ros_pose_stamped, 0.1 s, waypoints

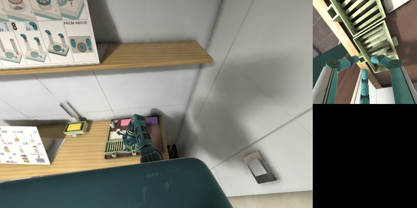R -86 380 885, 0 -18 -98, 87 49 -9, 35, tips 0 -26 153, 23 13 152, -22 13 152. Base. Head 83 49. Camera 39 78 1671, 8 65 -75, 99 -12 0
pose: {position: {x: -0.0865, y: 0.3802, z: 0.8847}, orientation: {x: 0.499, y: 0.862, z: -0.077, w: 0.044}}
gripper: {position: 0.0354}
thumb: {thumb_x: 0.0000, thumb_y: -0.0261, thumb_z: 0.1525}
index: {index_x: 0.0228, index_y: 0.0131, index_z: 0.1522}
middle: {middle_x: -0.0222, middle_y: 0.0128, middle_z: 0.1522}
base: {forward: 0.0000, left: 0.0000, turn_left: 0.000}
head: {pan: 1.450, tilt: 0.850}

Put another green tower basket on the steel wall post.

pose: {position: {x: -0.0858, y: 0.3782, z: 0.8725}, orientation: {x: 0.503, y: 0.860, z: -0.074, w: 0.039}}
gripper: {position: 0.0347}
thumb: {thumb_x: 0.0000, thumb_y: -0.0255, thumb_z: 0.1525}
index: {index_x: 0.0230, index_y: 0.0129, index_z: 0.1522}
middle: {middle_x: -0.0219, middle_y: 0.0127, middle_z: 0.1523}
base: {forward: 0.0002, left: 0.0000, turn_left: 0.001}
head: {pan: 1.437, tilt: 0.850}
